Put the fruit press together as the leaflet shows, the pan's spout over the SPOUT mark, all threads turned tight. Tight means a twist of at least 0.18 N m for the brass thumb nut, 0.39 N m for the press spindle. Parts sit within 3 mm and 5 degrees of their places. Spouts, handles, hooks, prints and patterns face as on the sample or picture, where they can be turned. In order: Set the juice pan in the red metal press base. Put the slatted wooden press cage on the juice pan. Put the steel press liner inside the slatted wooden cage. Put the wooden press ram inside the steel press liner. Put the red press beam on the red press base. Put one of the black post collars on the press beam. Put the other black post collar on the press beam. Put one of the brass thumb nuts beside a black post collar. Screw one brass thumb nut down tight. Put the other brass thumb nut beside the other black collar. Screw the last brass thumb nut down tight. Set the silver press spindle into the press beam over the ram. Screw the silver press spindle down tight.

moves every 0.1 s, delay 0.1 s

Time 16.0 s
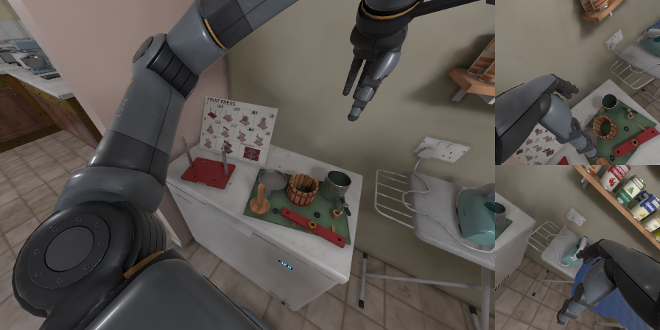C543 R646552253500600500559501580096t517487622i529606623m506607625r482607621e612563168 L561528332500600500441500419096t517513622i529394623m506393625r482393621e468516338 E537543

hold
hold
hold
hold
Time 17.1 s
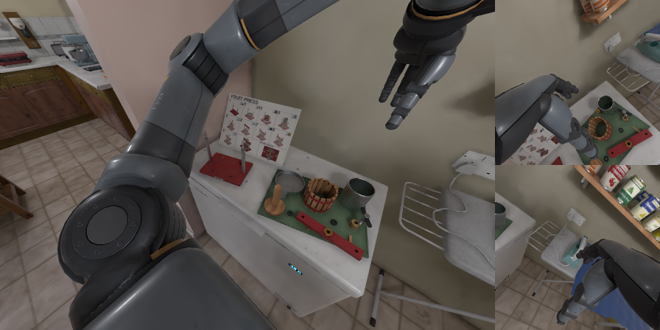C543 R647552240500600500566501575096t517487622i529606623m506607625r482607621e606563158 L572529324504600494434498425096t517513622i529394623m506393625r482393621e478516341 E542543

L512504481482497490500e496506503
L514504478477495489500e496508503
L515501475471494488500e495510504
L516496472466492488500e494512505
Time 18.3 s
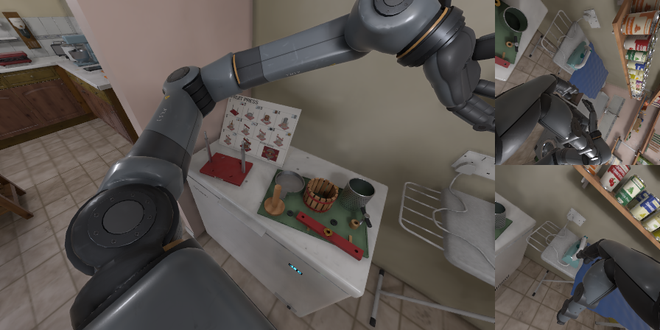C543 R647552240500600500566501575096t517487622i529606623m506607625r482607621e606563158 L595506305570473434455412488096t517513622i529394623m506393625r482393621e470530346 E542543

L511485570424475504500e485518503
L508502584421474505500e486517502
L502519591420474505500
L495533591422474503500
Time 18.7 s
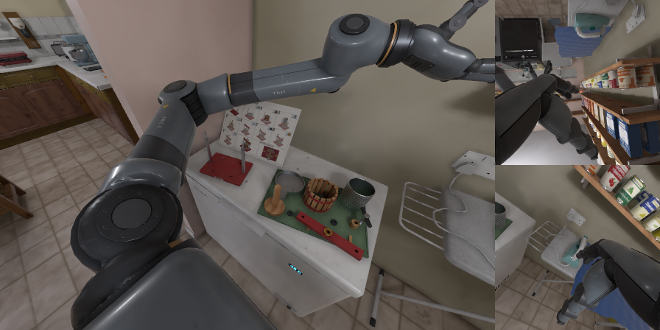C543 R647552240500600500566501575096t517487622i529606623m506607625r482607621e606563158 L600501341583448520449443564096t517513622i529394623m506393625r482393621e464537347 E542543

L489539582425474500500
L484533565429475497500
L482520544436477494500e496505500
L483507523444480493500e502503500
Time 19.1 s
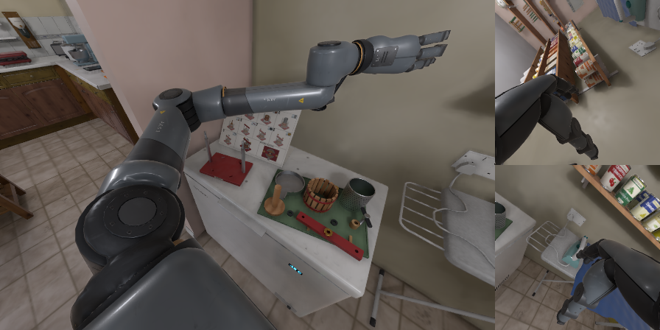C543 R647552240500600499566501575096t517487622i529606623m506607625r482607621e606563158 L593517375563507578423523560096t517513622i529394623m506393625r482393621e459541347 E542543

L484503508449483494500e504499500
L483507501454484496500e502497500
L479519502457484500500e499500500
L475533506460483505500e497503500
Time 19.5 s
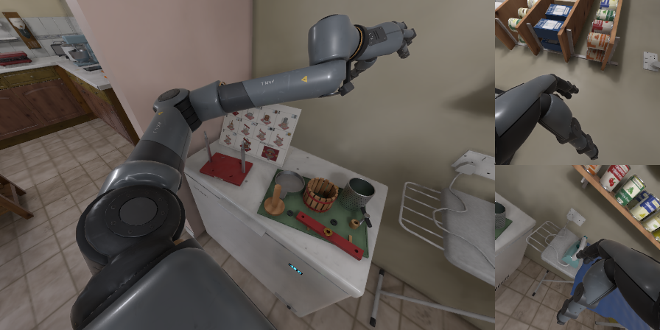C543 R647552240500600500566501575096t517487622i529606623m506607625r482607621e606563159 L585523379546560566418557505096t517513622i529394623m506393625r482393621e460541347 E542543

L472543509464482509500
L469548509468482511500
L468546507472483511500
L468542504476485511500
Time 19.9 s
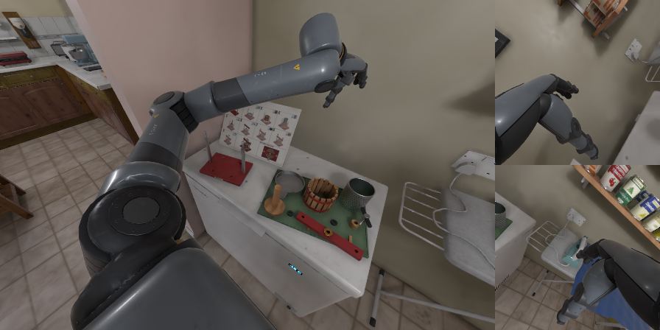C543 R647552240500600500566501575096t517487622i529606623m506607625r482607621e606563158 L571544381522592533417536456096t517513622i529394623m506393625r482393621e457543347 E542543

L471536501480487511500
L475529499483489509500
L480522498487491508500e497506500
L486515498491494506500e499505500
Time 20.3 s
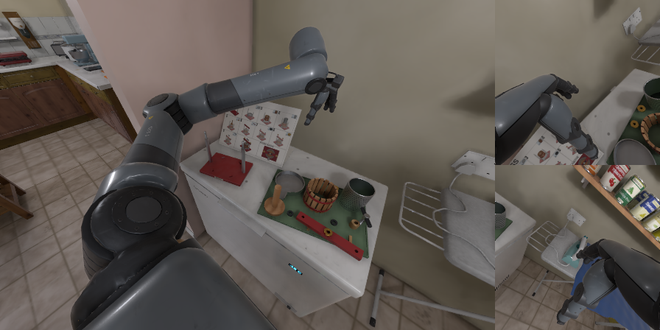C543 R647552240500600500566501575096t517487622i529606623m506607625r482607621e606563158 L559560381505600507425508435096t517513622i529394623m506393625r482393621e453544346 E542543

L492509499495497504500
L496503500
hold
L500499500500500500500
hold
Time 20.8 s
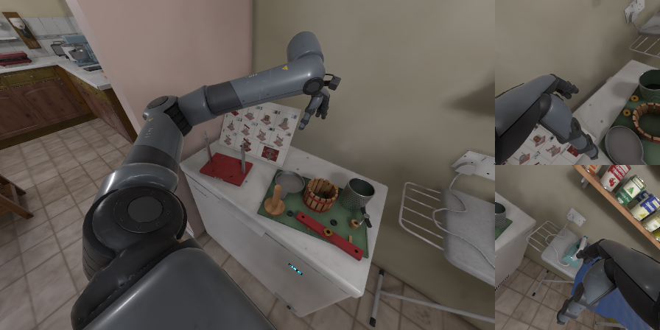C543 R647552240500600500566501575096t517487622i529606623m506607625r482607621e606563158 L555563380500600500427500431096t517513622i529394623m506393625r482393621e453545346 E542543

Lt500499500i500501500m500501500r500501500
L500495500t500494502i499506501m500507500r501507500
L501489501t500489502i499511501m500512500r501512500
L505493506499500501500t500486501i499514501m500512500r501512500
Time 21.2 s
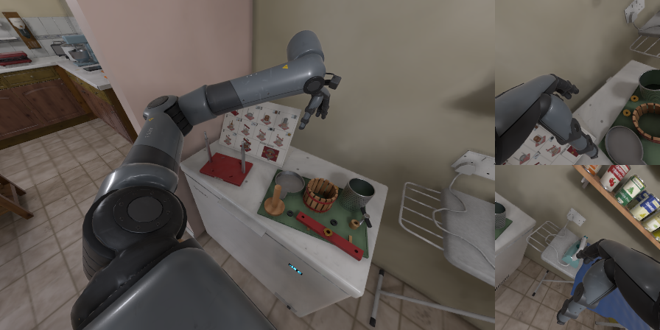C543 R647552240500600500566501575096t517487622i529606623m506607625r482607621e606563158 L555562380500600500427500431096t517511622i529396624m506395625r482395621e453545346 E542543

L509504512498500502500t500487500i499513500m500512500r501512500
L510517514497500502500t500490499i499512500m500512500r501512500
L508528511497500503500t500490500i499511500m500512500r501512500
L505530507497499503500t500487500i499512500m500512500r501512500
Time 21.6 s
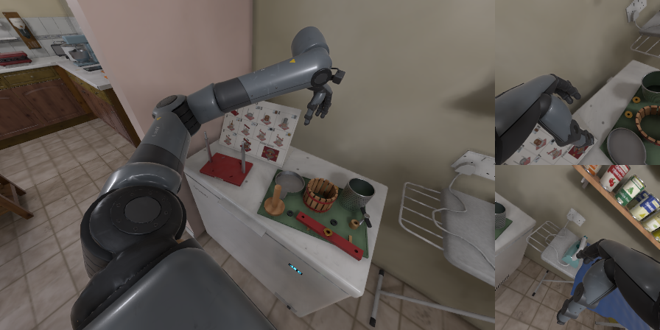C543 R647552240500600500566501575096t517487622i529606623m506607625r482607621e606563158 L558563384497600497427496431067t517495624i527413625m506411625r484411621e459545347 E542543

L502527504498500502500t500487500i499512500m500512500r501512500
L501524502t500489500i499512500m500512500r501512500
L501524501500500500500t500491500i499511500m500512500r501512500
L500525500t500491500i499506500m500505500r500505500
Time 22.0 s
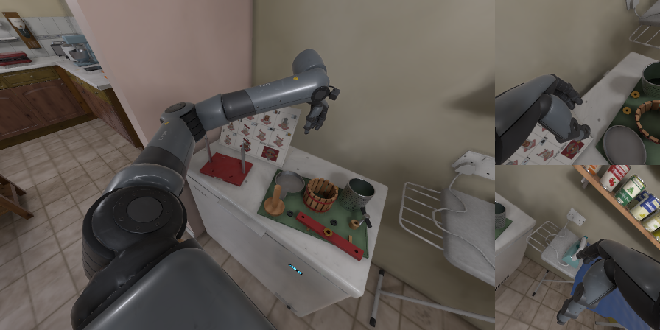C543 R647552240500600500566501575096t517487622i529606623m506607625r482607621e606563158 L560576386494600494428492431038t517481624i526428625m506426625r485426621e460550347 E542543

L500525500t500496500i500504500m500505500r500505500
L500524501t500497500m500503500
L500524501i500502500m500501500e496506499
L500524500t500492498i500505498m500502499
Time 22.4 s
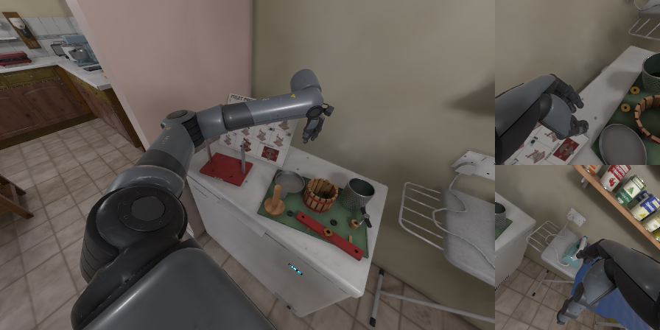C543 R647552240500600500566501575096t517487622i529606623m506607625r482607621e606563158 L560587386494600494428491431024t517474624i525434625m506433625r486434621e459554347 E542543

L500524500t500498500i500500499m500501500
L500524500t500495499i500502500m500502500
L500524500t501491498i500504499m500503499
L500525500t500501501i500498501m500499500
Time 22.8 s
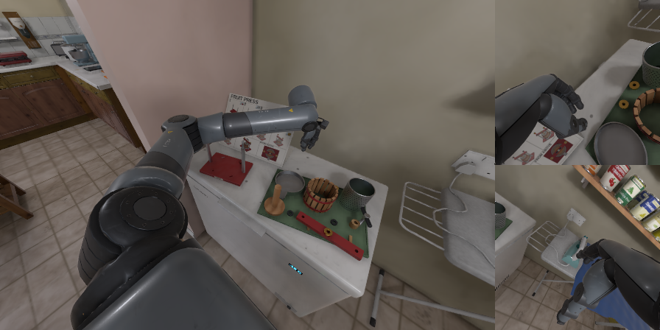C543 R647552240500600500566501575096t517487622i529606623m506607625r482607621e606563158 L560597387494600494428491431018t517470623i525436624m506435625r486435621e458557346 E542543

L500524499m500499500
L500524499
L500524500i500499500
L500525500t500501500
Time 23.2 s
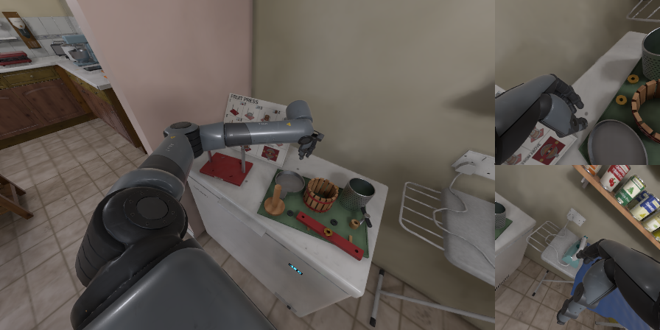C543 R647552240500600500566501575096t517487622i529606623m506607625r482607621e606563158 L560608386494600494428491431019t517470624i525435625m506435624r486435621e458562345 E542543

L500524500
L499524500
L500522500
L500518500
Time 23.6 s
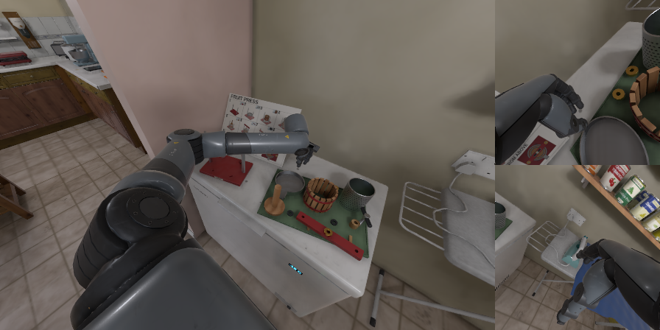C543 R647552240500600500566501575096t517487622i529606623m506607625r482607621e606563158 L560619386494600494428491431020t517471624i525435625m506435624r486435621e458567344 E542543

L500512500e500502499
L500507500
hold
hold
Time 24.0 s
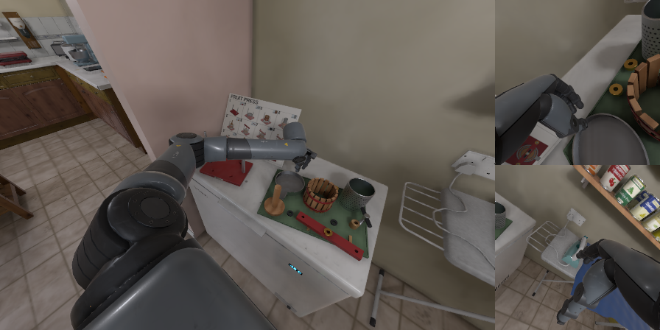C543 R647552240500600500566501575096t517487622i529606623m506607625r482607621e606563158 L560625386494600494428491431020t517471624i525435625m506435624r486435621e459569344 E542543

L499510500
L499519501
L500522501
L500519500
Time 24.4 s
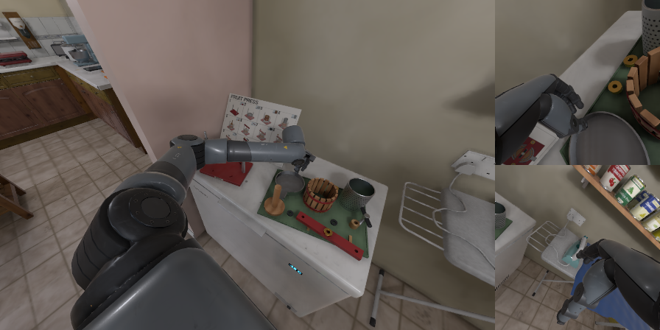C543 R647552240500600500566501575096t517487622i529606623m506607625r482607621e606563158 L560630387494600494428491431020t517471624i525435625m506435624r486435621e459570343 E542543

L500516500
L500512499500500499500
L500506499
hold
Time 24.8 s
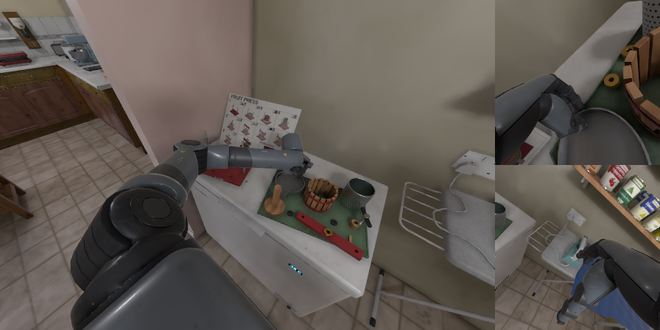C543 R647552240500600500566501575096t517487622i529606623m506607625r482607621e606563158 L560637386494600494428492431020t517471624i525435624m506435624r486435621e460574342 E542543

hold
hold
Lt500494499i500504500m500504500r500505500
hold
Lt500494500m500504500r500506500
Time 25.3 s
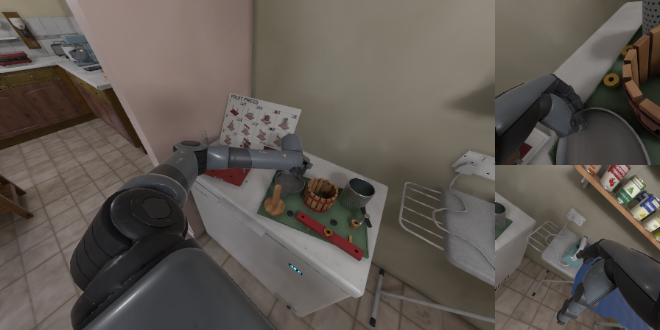C543 R647552240500600500566501575096t517487622i529606623m506607625r482607621e606563158 L560637387495600494428492431016t517469624i525437624m506437624r486437621e460574342 E542543

Li500504500m500505500r501506500
Lt500497500i500504500r500506500
Lt500496500i500504500m500505500r501506500
Lt500495500i500505500m500505500r500505500
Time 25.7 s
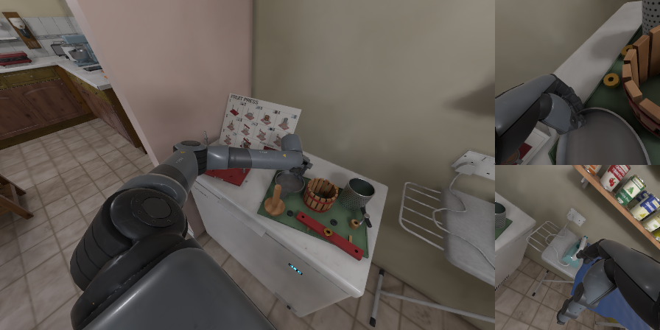C543 R647552240500600500566501575096t517487622i529606623m506607625r482607621e606563158 L560637387495600494428492431006t517464624i525442625m506442624r487444621e460574342 E542543

Li500505500m500504500
Lt500495500i500505500m500504500
Lt500493497i500503498m500501499r500503500
Lt502479491i499510495m500505497
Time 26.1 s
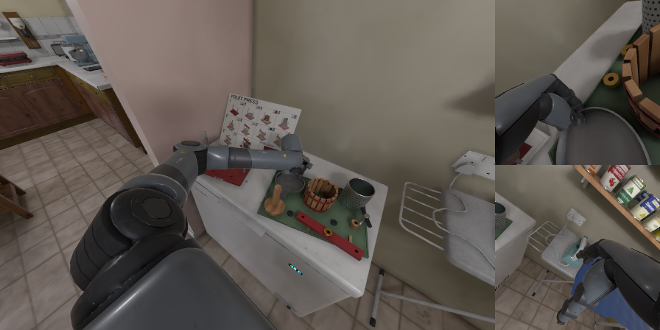C543 R647552240500600500566501575096t517487622i529606623m506607625r482607621e606563158 L560637387494600494428492431000t517461624i524446625m506446625r487448621e460574342 E542543

Lt505466482i499517491m500509495
Lt506465480i498520490m500511494
Lr500504498
Li498521490m500512494r500505497
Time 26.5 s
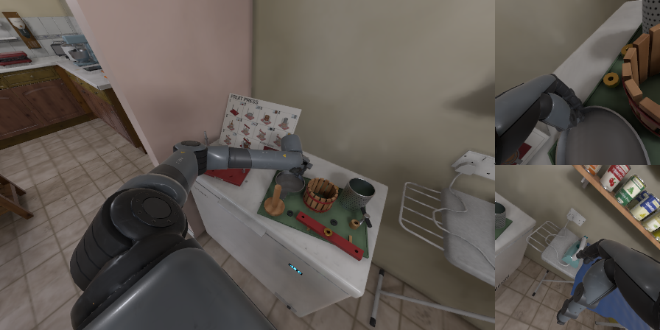C543 R647552240500600500566501575096t517487622i529606623m506607625r482607621e606563158 L560637386494600494428492431000t516457623i524446624m506446624r487450622e460574342 E542543

hold
Lr500505498
hold
hold
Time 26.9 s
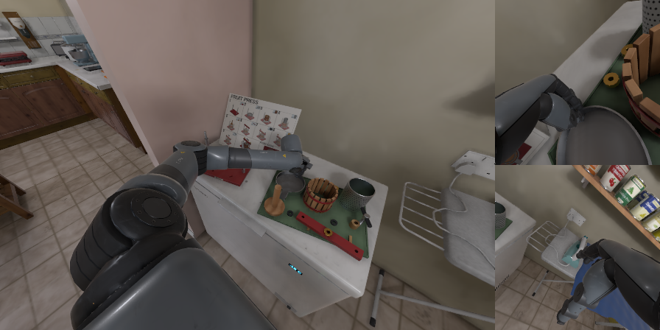C543 R647552240500600500566501575096t517487622i529606623m506607625r482607621e606563158 L560637386495600494428492431000t516458623i524446624m506446624r487451621e460574342 E542543

Lr500503499
L499498500
Li498521489r500501499
L500499500
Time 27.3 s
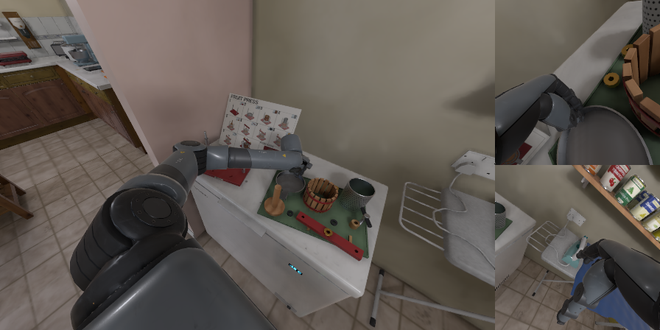C543 R647552240500600500566501575096t517487622i529606623m506607625r482607621e606563158 L560637387495600494428492431000t516458623i524446624m506446624r487452621e460574342 E542543

hold
L500498500t507466480r500504498
L500488500
L500477500
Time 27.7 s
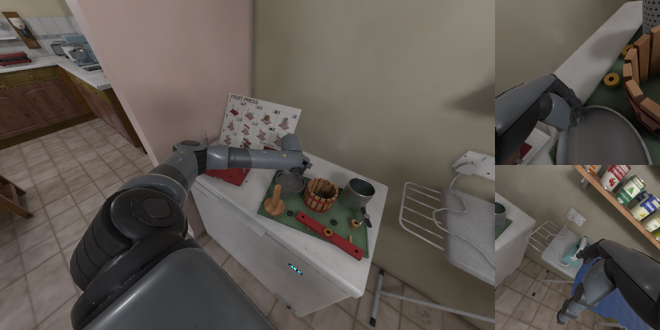C543 R647552240500600500566501575096t517487622i529606623m506607625r482607621e606563158 L560637387495600494428492431000t516458623i524446624m506446624r487452620e460574342 E542543

L499469499
L497465500
L494463502e493481505
L492464502t508465480r500501499e491480504
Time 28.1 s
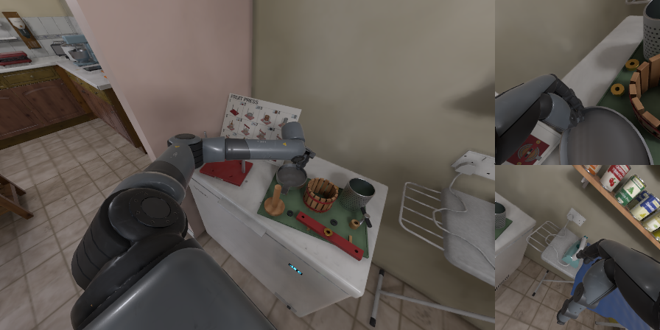C543 R647552240500600500566501575096t517487622i529606623m506607625r482607621e606563158 L559623387495600494428493431000t516458623i524446624m506446624r487453620e458569343 E542543

L488466503e490482503
L485467505
L482470506499500501500
L478470508499499501500
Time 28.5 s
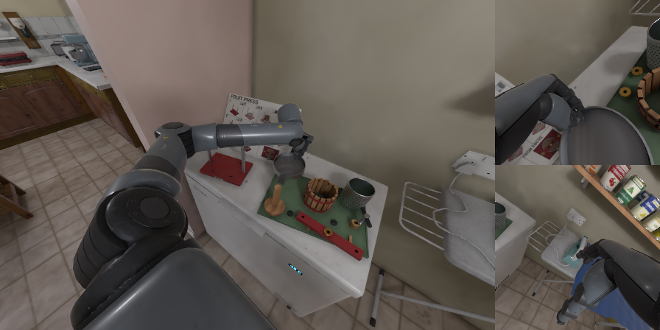C543 R647552240500600500566501575096t517487622i529606623m506607625r482607621e606563158 L553608389495600494428493431000t517458623i524446624m506446624r487453620e453561344 E542543

L471470511499498501500
L464469513498498502500
L460469514498498502500
L459470515498498502500
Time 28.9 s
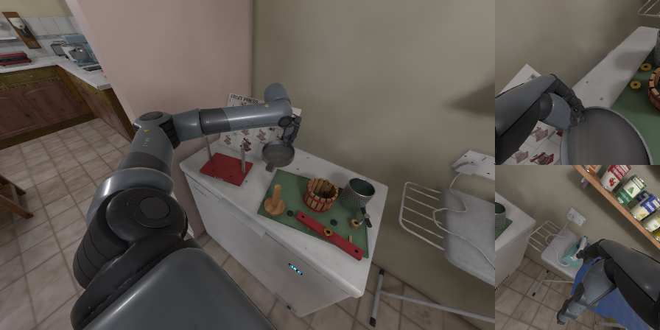C543 R647552240500600500566501575096t517487622i529606623m506607625r482607621e606563158 L540595394494600493430491430000t517458623i524446624m506446624r487453620e444553343 E542543

L458471516498497502500
L458472516499497502500
L456474516499497502500m500512493r500500501e481477489
L455477516498498502500e482478488
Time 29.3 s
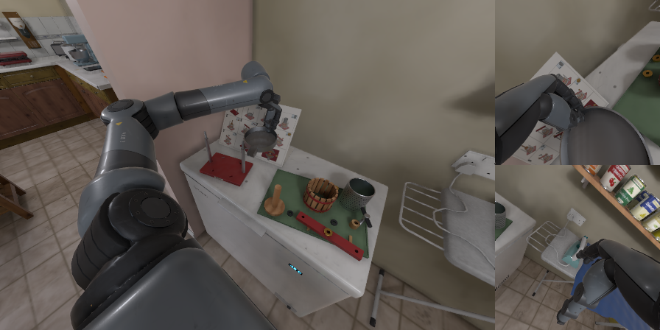C543 R647552240500600500566501575096t517487622i529606623m506607625r482607621e606563158 L521583401492599491433488427000t517458623i524446624m506446624r487453620e433544339 E542543

L454481517498498501500
L452489518498497501500
L453501518498497502500
L456513516498497502500
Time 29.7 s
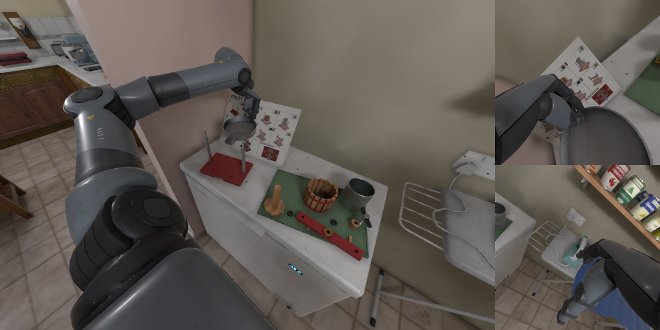C543 R647552240500600500566501575096t517487622i529606623m506607625r482607621e606563158 L500577408491599488436486425000t517458623i524446624m506446624r487452621e425536333 E542543

L466524513
L476531509499498501500r500499500
L485533505
L490533503
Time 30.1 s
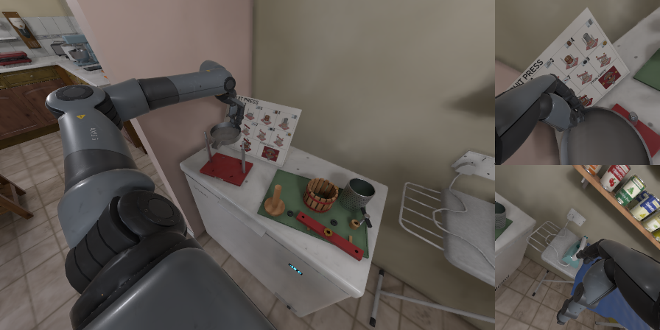C543 R647552240500600500566501575096t517487622i529606623m506607625r482607621e606563158 L486588413491599486439483423000t517458623i524446624m506446624r487451621e421534330 E542543

L494534502t507466480r500504498
L496534501
L498534500
L500534500
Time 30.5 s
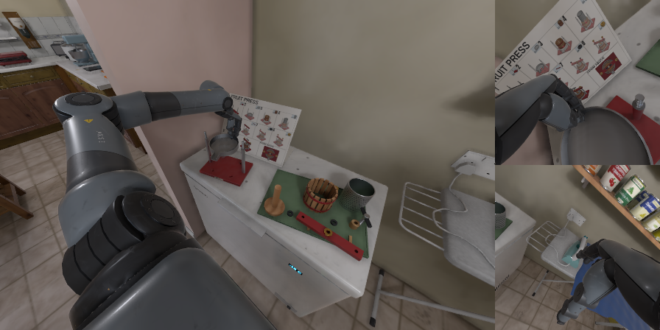C543 R647552240500600500566501575096t517487622i529606623m506607625r482607621e606563158 L483604414490599486439483423000t517458623i524446624m506446624r487453620e421537330 E542543

L501534499
L501533499
L500527500
L499519500
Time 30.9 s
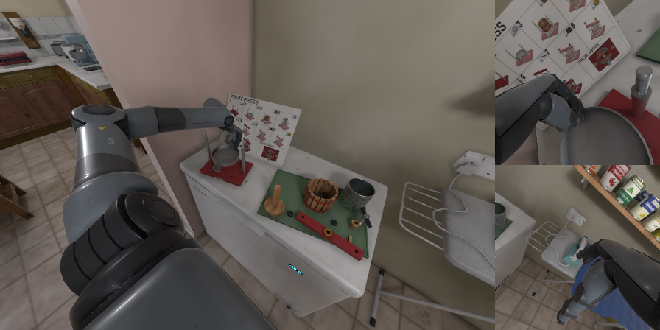C543 R647552240500600500566501575096t517487622i529606623m506607625r482607621e606563158 L484619414490599486439483423000t517458623i524447624m506446624r487453620e422544332 E542543

L500509499e502500501
Le502499502
hold
hold
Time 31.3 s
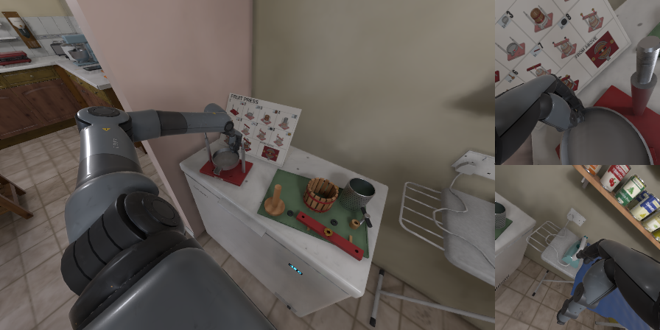C543 R647552240500600499566501575096t517487622i529606623m506607625r482607621e606563158 L483622414490599486439483423000t517458623i524447624m506446624r487453620e422545332 E542543

hold
hold
L501505500497502501500
L502510500494504502500
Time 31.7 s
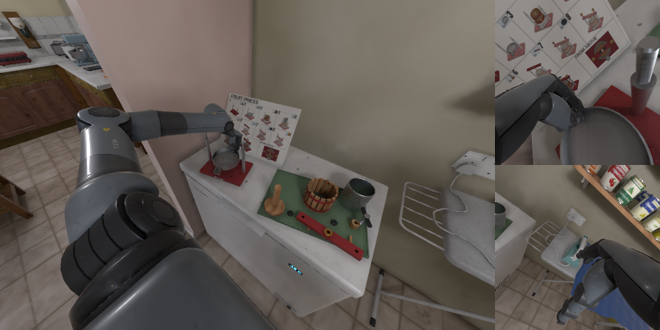C543 R647552240500600500566501575096t517487622i529606623m506607625r482607621e606563158 L483623414490598486438483423000t517458623i524447624m506446624r487453620e422545332 E542543

L503514500495504502500
L502515500497503501500
L500515499
L499513499
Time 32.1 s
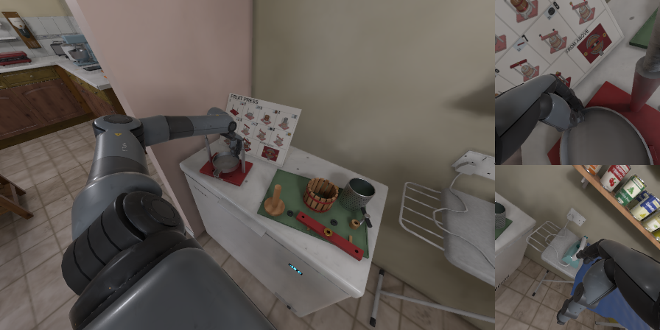C543 R647552240500600499566501575096t517487622i529606623m506607625r482607621e606563158 L484629414487597480435477428000t517458623i524447624m506446624r487453620e426551335 E542543

L500510499500500501500
L500508500
L500504500
hold
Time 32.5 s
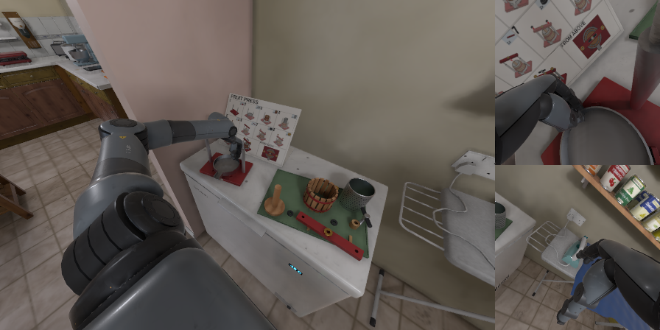C543 R647552240500600500566501575096t517487622i529606623m506607625r482607621e606563158 L484634414487597481435477428000t517458623i524447624m506447624r487453620e427554335 E542543

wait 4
L500500500
hold
hold
L500501500500500500500t504481492i499511495m500506497r500501500
Lt500501500i500501500m500501500r500501500
Li500499500m500499500r500499500
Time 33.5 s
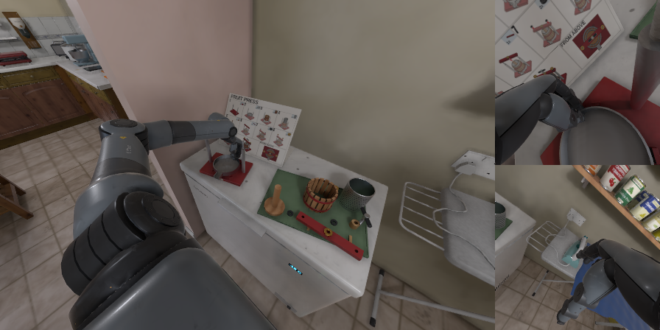C543 R647552240500600500566501575096t517487622i529606623m506607625r482607621e606563158 L484634414487597481435477428000t517459623i524446624m506447624r487453620e427554335 E542543

Lt500501500i500498500m500498500r500498500
Lt500500499i500497500m500497500r500497500
L500500500t500501499i500497500m500496500r500496500
Lt500509499i501491500m500491500r499486501
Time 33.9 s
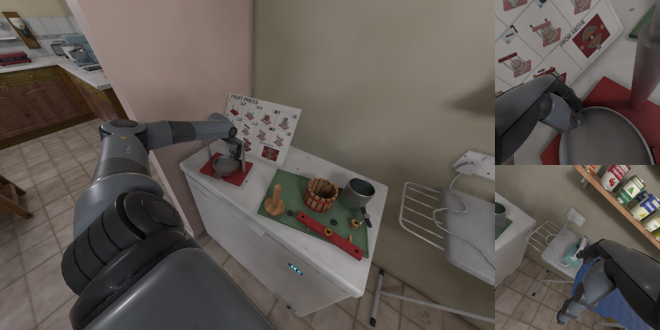C543 R647552240500600500566501575096t517487622i529606623m506607625r482607621e606563158 L484634414487597481435477428001t517462623i524444624m506444624r487451620e427554335 E542543

Lt500511500i501491500r499488500
Lt500508501m500494501r499491500
Li501494501m500497501r499494500
hold
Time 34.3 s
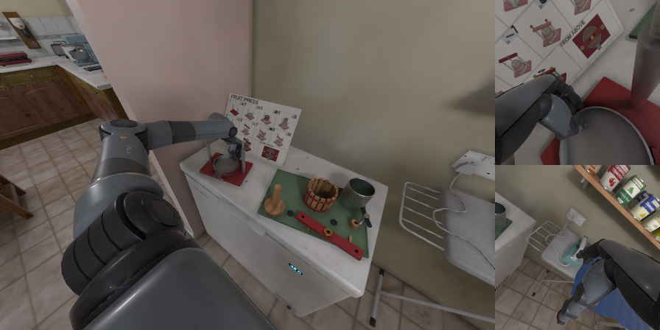C543 R647552240500600500566501575096t517487622i529606623m506607625r482607621e606563158 L484634414487597481435477428019t517471623i525436624m506436624r486439620e427554335 E542543

Li500496501r500497501
Li500496501
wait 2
L500491500t500503500i501492501m500496500r500496500
L502480499
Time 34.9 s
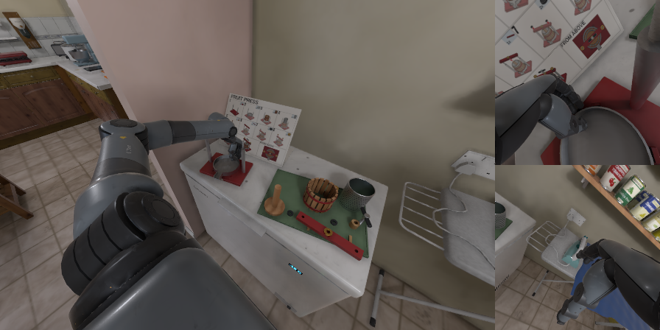C543 R647552240500600500566501575096t517487622i529606623m506607625r482607621e606563159 L484634414487597481435477428020t516471624i525435624m506435625r486435621e427554335 E542543

L510472497i500498500m500497500
L520472494i500503499r500499500
L533479490
L543487488e512502507
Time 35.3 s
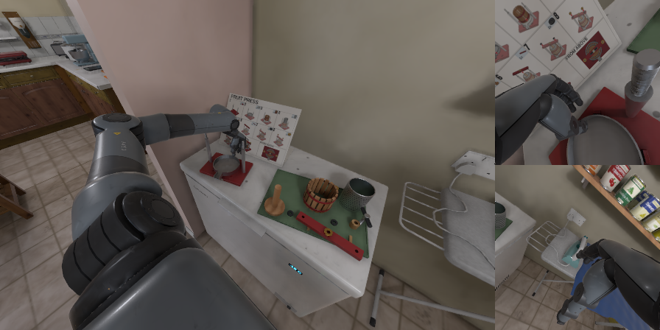C543 R647552240500600500566501575096t517487622i529606623m506607625r482607621e606563158 L489624413487597481435477428027t516474624i526429625m506432625r485431621e426550335 E542543

L548492487500501500500i500501500e517505510
L549492486
L548492485500501501500
L547491485
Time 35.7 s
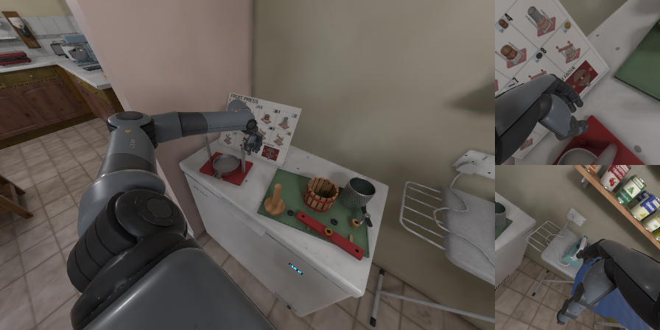C543 R647551240500600499566501575096t517487622i529606623m506607625r482607621e606562158 L509618407487597481434477428026t516474624i525431624m506432625r485431621e433551339 E542543

L546492482
L546492481501500500500
L545492479
L544491477500501500500
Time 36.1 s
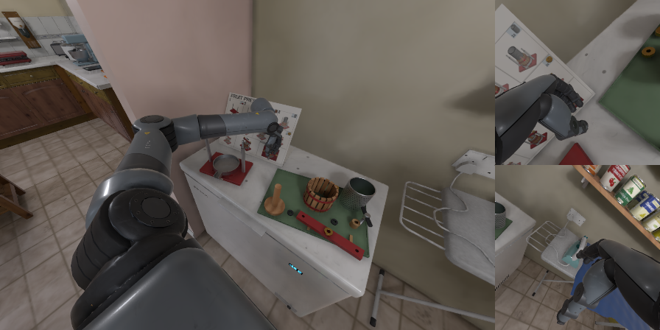C543 R647551240500600500566501575096t517487622i529606623m506607625r482607621e606562158 L530614400486597482434477428026t516474624i525432624m506432625r485431621e444556343 E542543

L543491475500501500500
L542492473
L540492471e526502503
L539492470501501500500e526500502
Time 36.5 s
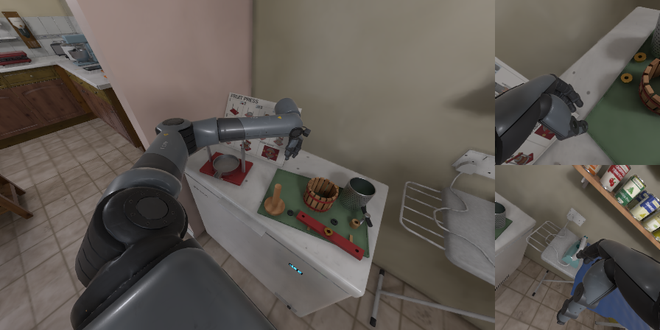C543 R647551240500600499566501575096t517487622i529606623m506607625r482607621e606562158 L549611389485597482434477429026t516474624i525432624m506432625r485431621e456559345 E542543

L538492468e530501502
L538492467e529503500
L537492467500501501500e531500499
L536493468
